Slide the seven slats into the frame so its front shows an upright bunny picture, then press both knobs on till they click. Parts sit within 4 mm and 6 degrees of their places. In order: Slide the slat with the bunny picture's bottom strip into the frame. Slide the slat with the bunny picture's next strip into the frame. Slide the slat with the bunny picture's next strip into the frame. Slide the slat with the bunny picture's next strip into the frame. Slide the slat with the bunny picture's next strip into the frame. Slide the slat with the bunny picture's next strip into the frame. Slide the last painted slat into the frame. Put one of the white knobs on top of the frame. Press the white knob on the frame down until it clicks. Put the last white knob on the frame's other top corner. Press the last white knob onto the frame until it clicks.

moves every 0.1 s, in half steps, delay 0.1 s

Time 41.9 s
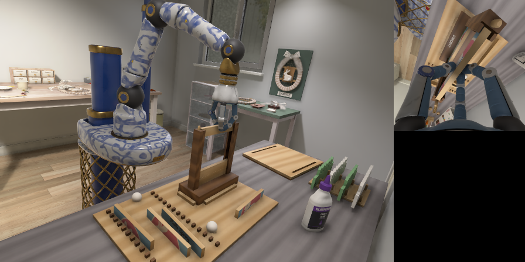C519 R529562437499600499572500430009t500484646i507508643m493508643e466470478

R502584500
R500584500
R500580500
R500560500
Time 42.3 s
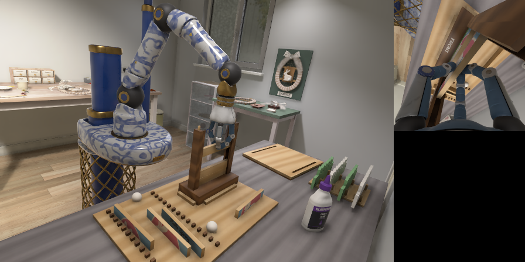C519 R529582437499600499572500430008t500484646i507508643m493508643e474473476

R500542500
R500528502
R500518500
R500508500
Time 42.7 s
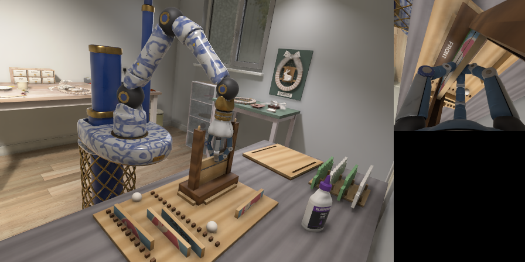C519 R529589437499600499572500430008t500484646i507508643m493508643e477475475

hold
R500502500
hold
Rt500506497i498495498m502496498
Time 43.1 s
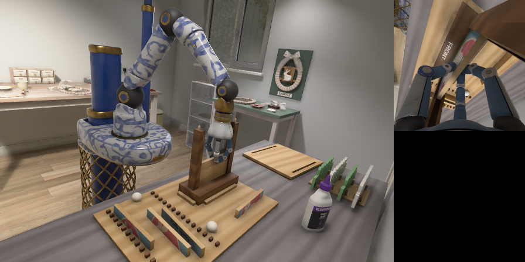C519 R529589437499600499572500430008t500484646i507508643m493508643e477475475

Rt500502499i499498499m501499499
Rt500499500i501500500m499500500
Rt500499500i501501500m499501500
Rt500498500i502501500m498501500
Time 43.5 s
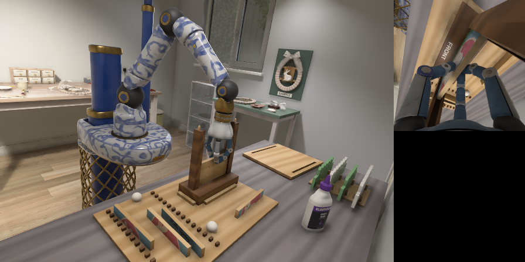C519 R529589437499600499572500430011t500482646i508509643m492509643e477475475

Rt500498500i503501500m497501500
Rt500494500i507503501m493503501
Rt500494500i510503502m490503502
Ri510503503m491503503
Rt500497500i507502502m493502502
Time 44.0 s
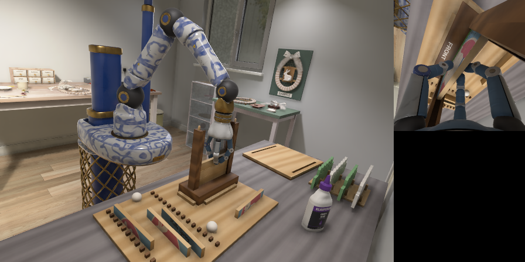C519 R529589437499600499572500430028t500476646i517512645m483512645e477475475

Rt500498501m495501502
R500492500i503500501
R500482500
R500468500
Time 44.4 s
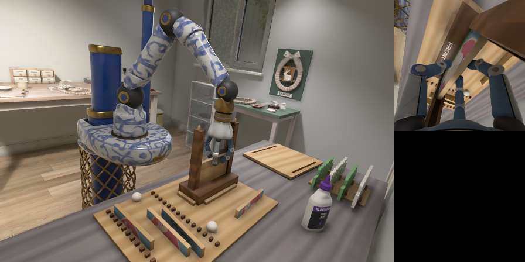C519 R529588437499600499572500430035t500474647i522513647m478513646e476475475

R500452500
R501430496
R504416491500504500500
R513436484500528500500
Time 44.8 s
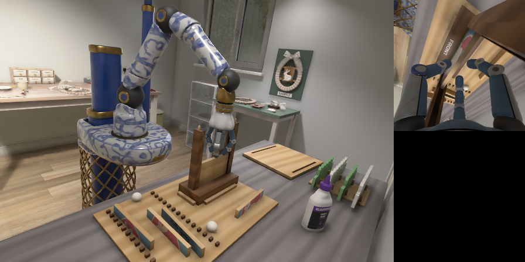C519 R530576437500600499571500430035t500474647i522512647m478513647e470472477

R519466479500554502500
R526486471500566502500
R526496464500566500500
R526506464500566498500
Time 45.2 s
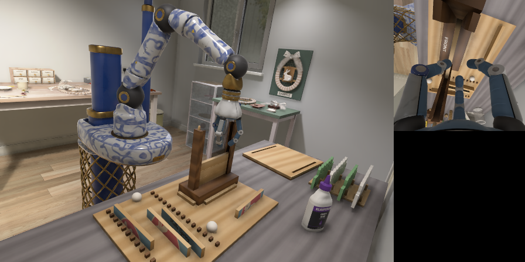C519 R534569432499600500540500408035t500474647i522512647m478513647e475474476

R527512466500566498500
R524516473500568500500
R517516477500566500500
R515518480500566498500
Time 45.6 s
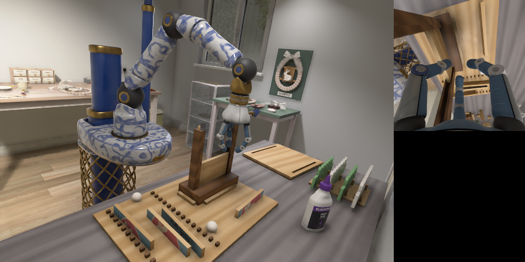C519 R539572425499600501486501401035t500474647i522512647m478513647e482479474

R517520479500568498500
R519522479498566500500e536526503
R517524477498566500500e536528503
R519524477500566498500
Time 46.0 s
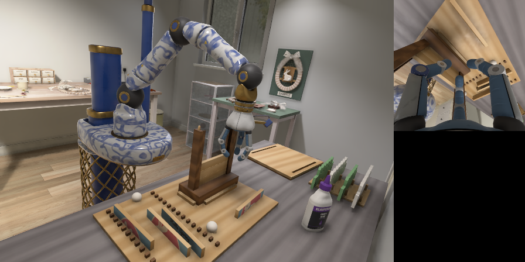C519 R543576421499600501446500416035t500474647i522512647m478513647e490484473

R517524477500568498500
R517524479498568500500
R518522481498566500500
R516522481500566498500
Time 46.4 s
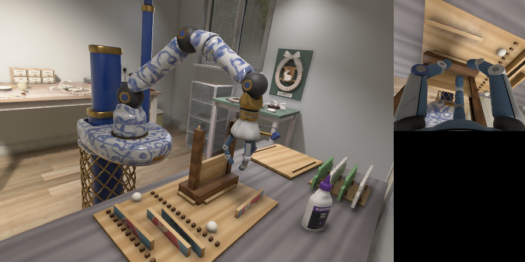C519 R547582415499600501410500457035t500474647i522512647m478513647e496491472

R514522482500568498500
R516524481500566500500
R517526479500566500500
R517528479498568500500
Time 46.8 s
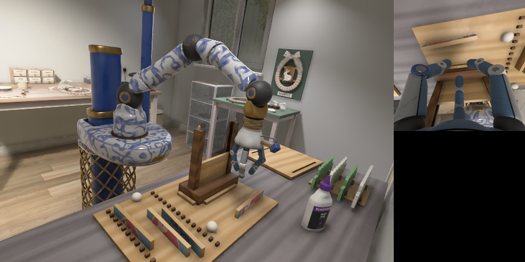C519 R550586412500600501400500499035t500474647i522512647m478513647e502497471

R514528484498566500500
R512526489498566499500
R510526489500564498500
R508528492500552500500
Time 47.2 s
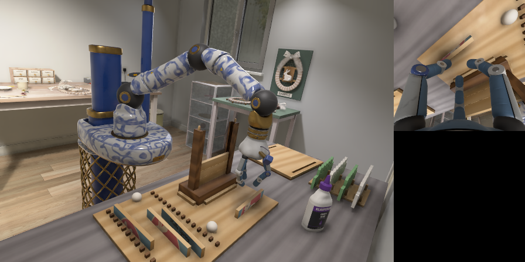C519 R553592409500600500412500547035t500474647i522512647m478513647e506504470

R505532495500538500500
R503532497500520500500
R501526498
R500516498
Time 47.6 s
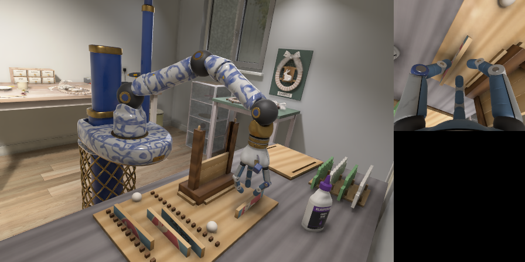C519 R554600407500600501425499566035t500474647i522512647m478513647e509509469

R500506500
hold
hold
hold
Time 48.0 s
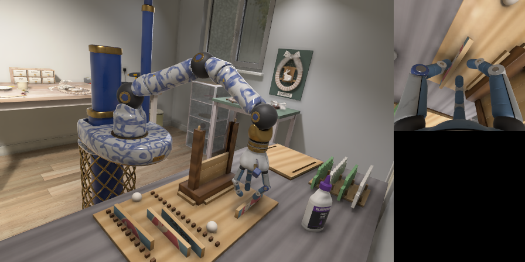C519 R554600407500600501425500566035t500474647i522512647m478513647e509509469

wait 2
R504506507
R510512514498500500500
R516522523
R519532526
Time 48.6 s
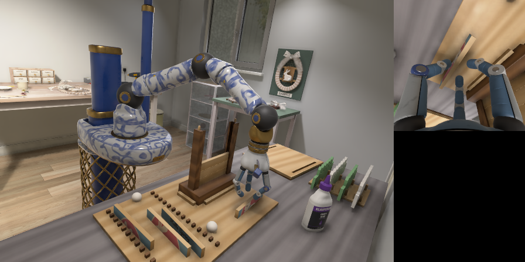C519 R556603410500600500425500566035t500474647i522512647m478513647e510510471

R513540519
R506540509t500503500i497499500m502499500
R500534500t500509500i492496500m507496500
R500526498t500502499i497499499m502499499
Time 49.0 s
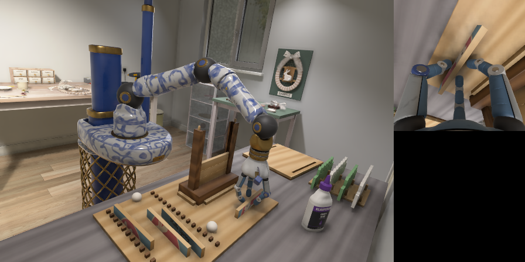C519 R558612412500600500425500566026t500479647i518510647m481511647e512514471

R500514500t500506498i493496497m507496497
Rt500505500i496498500m503498500
Rt500503501i498498501
Rt500498500i498499501m501499501
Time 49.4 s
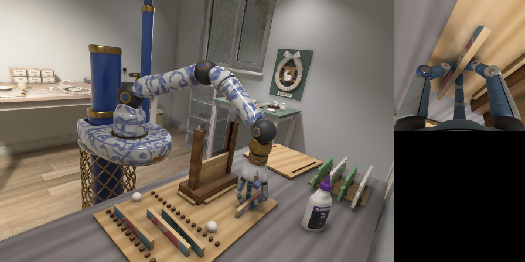C519 R558613413500600500425500566019t500481646i514508647m485509646e512515471

Rt500502499i499499499
Rt500506498i494496497m505497497
Rt500511496i490494494m510494494
Rt500510496i490493494m510494494
hold
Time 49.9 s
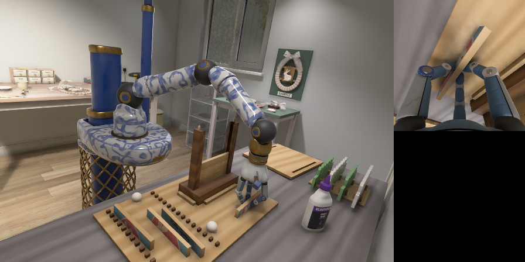C519 R558613413500600500425500566010t500484646i508508644m491508643e512515471

Rt500510496i495494497m504495498
hold
hold
R500486500
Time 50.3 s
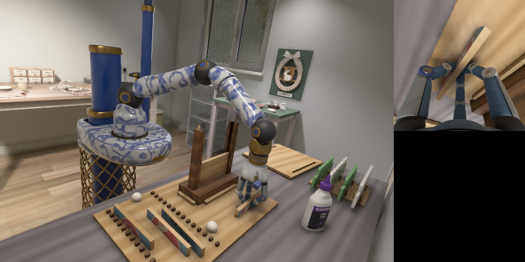C519 R558613413500600500425500566009t500484646i508508644m492508644e512515471

R498470500t500510495i497493497m503494498
R497444503
R497426503500494500500e486464516
R494430501500472500500
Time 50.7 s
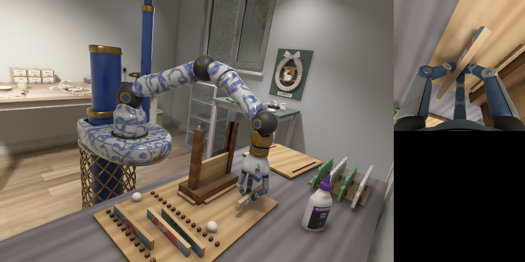C519 R558602413500600500424500565009t500484646i508508644m492507644e510510473

R493444504500448500500i497492497m502493497
R491452504500436500500
R489452507500432500500
R487452507500432500500
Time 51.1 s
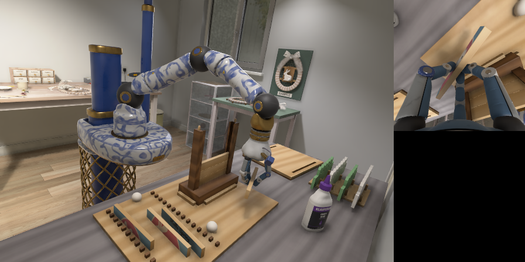C519 R555590414501600499402501521009t500484646i508507644m492507644e505501473

R487454507500432502500
R488452509500432502500
R486450512500432500500i498492497m501493498
R483448515500434500500
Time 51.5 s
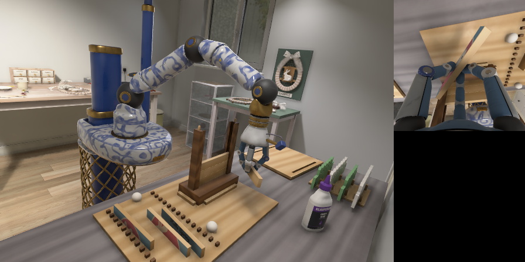C519 R553580416501600499404501471009t500484646i508507644m491507644e499493473

R482448517500434500500
R482446519500432502500
R478444520500432502500
R477442524500434502500i499492498
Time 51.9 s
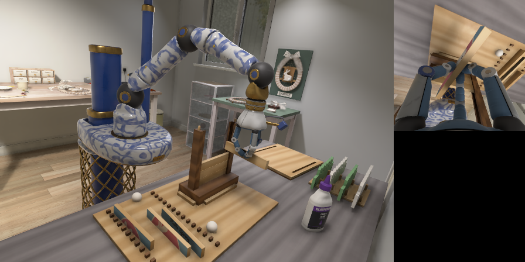C519 R549570420501600499426500433009t500484646i508507644m491507644e491485475

R476440527500434502500
R476442527500432500500
R475446525502434500500
R477450522502434501500t500510496i494495496m505495497
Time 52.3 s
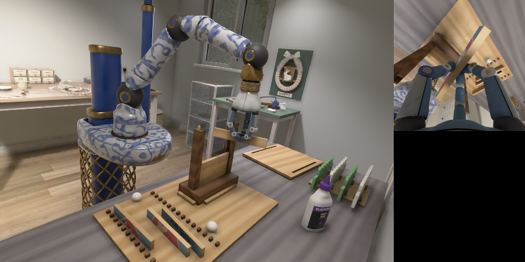C519 R544557426501600499467500406009t500484646i508507644m491507644e481477476

R479456522500434502500
R479460524500432502500
R477460522500432502500
R478466520500434502500i496493497
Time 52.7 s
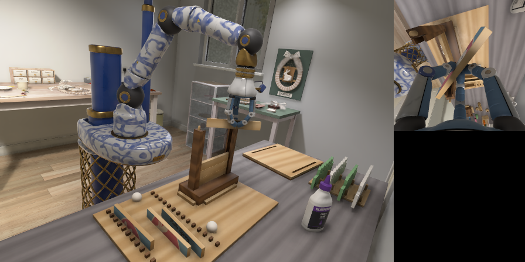C519 R539548431501600500516500401008t500484647i507508644m492507644e473473478

R480474519500434500500
R482482517500434500500
R482488517500436502500
R482494517500450502500
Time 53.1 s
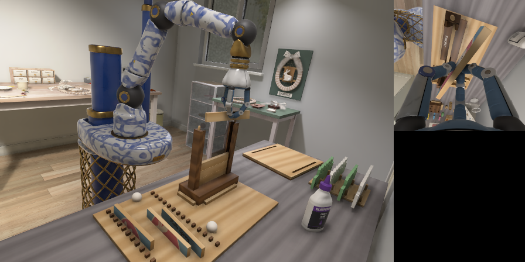C519 R535544435500600500564499423008t500484647i507507644m492507644e467470478

R482498519500466500500t500509495i498494497m503495497
R480502518500484500500
R482506517t500509496
R488506511t500509496i497493497m503494497
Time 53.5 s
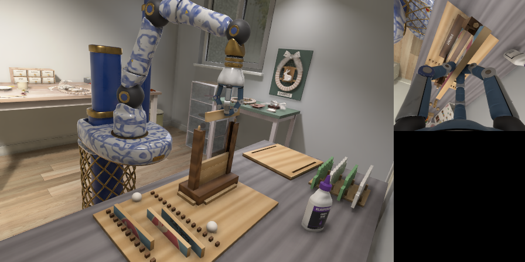C519 R531544438501600499572499431008t500484646i507507643m492507643e461468480

Ri495494497m504495497
hold
R500500500
hold
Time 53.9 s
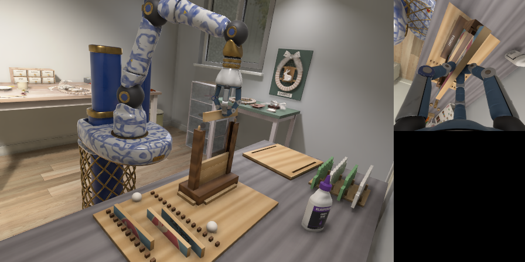C519 R531545439501600500572499430008t500484646i507507644m492507643e461468480

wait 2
R494504493500500502500
R489512488500502502500
R491522490
R497528497
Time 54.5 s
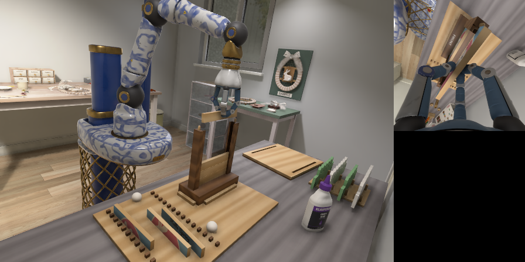C519 R529547437500600500571500430008t500484646i507507644m492507643e461468480

R500530500
R500532500
R500538500
R500548500
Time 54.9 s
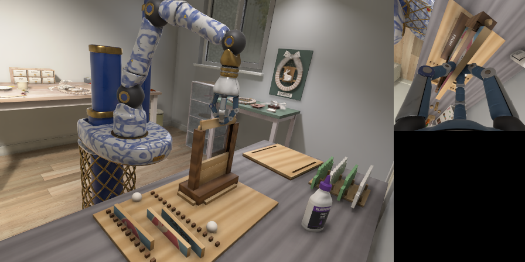C519 R529555437500600500571500430008t500484646i507507644m492507643e463468479

R502562500e525510500
R500572500
R500580502500500500500
R500580500
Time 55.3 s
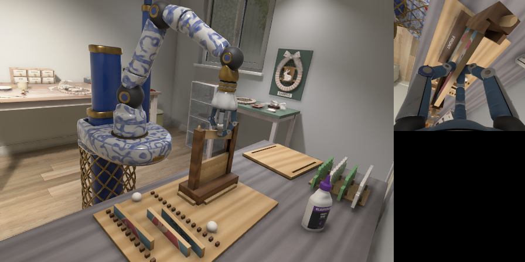C519 R529570437499600500571501430008t500484646i506507644m492507643e469471478

R500564500
R498542500
R498528500
R500520500
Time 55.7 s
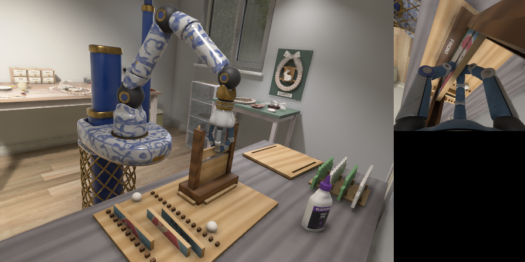C519 R529581437499600500571501430008t500484646i506507644m493507643e474473477

R500510500
hold
hold
Rt500507497i498496498m503496498
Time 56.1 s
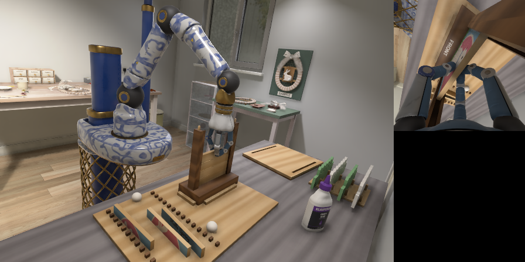C519 R529582437500600500571500430008t500484646i506507643m492507643e474473477

Rt500502499i499499499m501499499
Rt500499500i501500500m499500500
Rt500499500i501500500m499500500
Rt500498500i502501500m498501500
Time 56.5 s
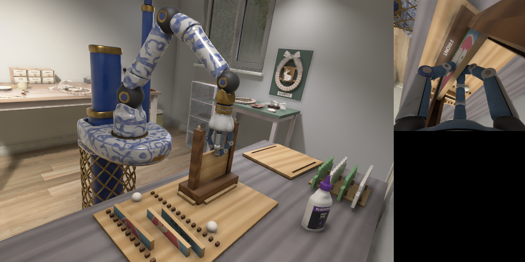C519 R529582437500600500571500430010t500482647i507508643m492508643e474474477

Rt500498500i502501500m497501500
Rt500494500i508503501m493503501
Rt500493500i512504502m490504502
Rt500495500i511503503m491503503
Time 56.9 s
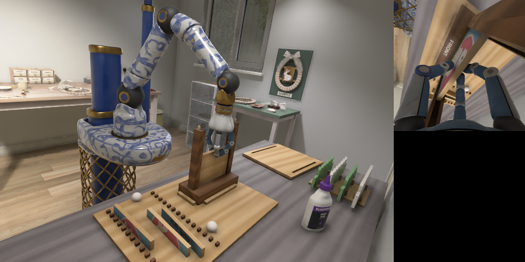C519 R529582437500600500571500430026t500475647i516511645m484512644e474474477

Ri508502502m493502502
R500498500
R500492500
R500482500
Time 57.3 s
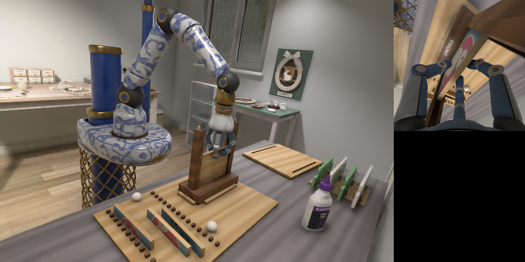C519 R529581437500600500571500430034t500474647i521513646m479513646e474473477

R500464500i501500500m499500500
R502450493500498500500t500502500i499499500m501499500
R513438470500488500500t500503499i497498499m503498499
R525436444500476500500t500502500i499499500m501499500
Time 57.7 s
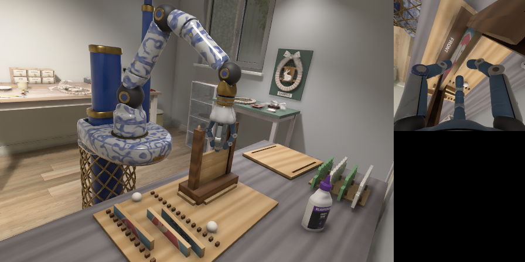C519 R530571435500600500574500432031t500476646i521512646m480512646e471472477

R534446421500466500500t500502499i497498499m502498499
R532460407500460500500t500506498i493496497m506496498
R514480401500452500500t500499501i501500501m499500501
R491498401500442500500
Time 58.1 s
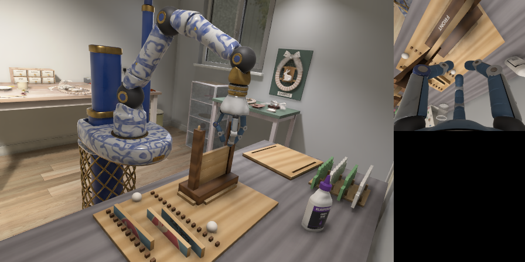C519 R536563416500600500590500456023t500480645i517509645m483510645e477477468

R468516407500436500500t500497501
R451530413500434500500t500499500
R437540421500436500500
R429548431500438500500
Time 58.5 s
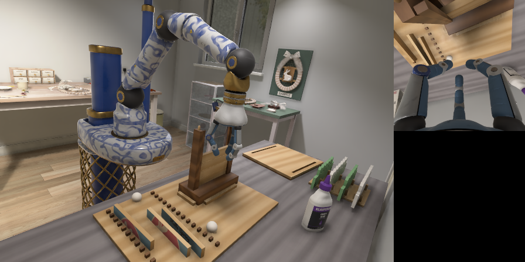C519 R524570396499600501600501507030t500477647i520511647m480511647e476481456

R423550441500444498500
R417554449500448498500
R413556460498454500500
R413558466498456500500e477504475
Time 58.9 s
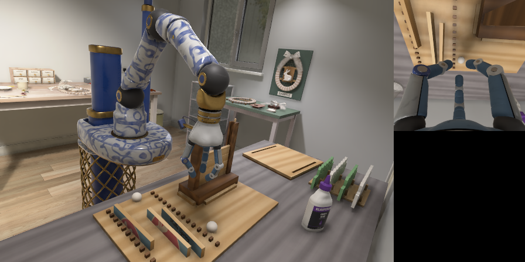C519 R509580387500600501592500540030t500477647i520511647m480511647e469481449

R412558469500458500500
R414560470500460500500
R428558477500468500500
R449554484498476500500
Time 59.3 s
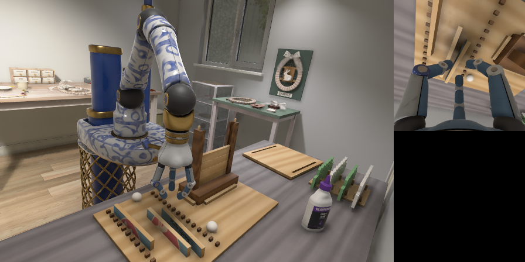C519 R490594380500600501576499565031t500477647i520511647m480511647e464483442

R473544490499486502500
R488532495
R498518500500500500500
R500506500
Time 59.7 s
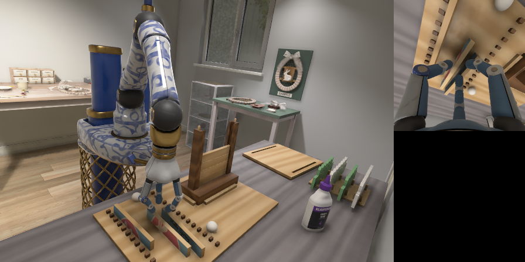C519 R487600379500600500573500568031t500477647i520511647m480511647e464486438

R500502500
hold
hold
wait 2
R505504497
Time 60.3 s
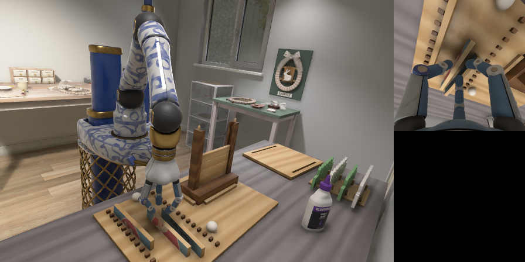C519 R487601379500600500573500568031t500477647i520511647m480511647e464486438

R512510491
R523518484
R528526480
R521534486
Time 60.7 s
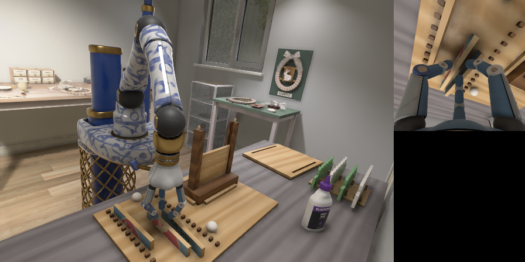C519 R492605376500600501573500568031t500477647i520511647m480511647e466490435

R511536493
R501528498
R498522499t500503500i497499500m502499500
R497518497t500505500i495498500m504498500
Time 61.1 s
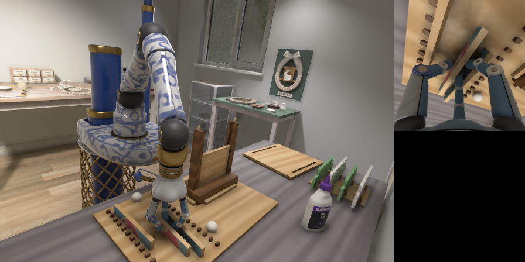C519 R492611375500600500573500568030t500477647i520511647m480511647e468494432

R498514499t500505500m504498500
R500508500t500505500i495497500m504498500
R502502501t500504500m504498500
R505500503t500503499i496498498m504498499
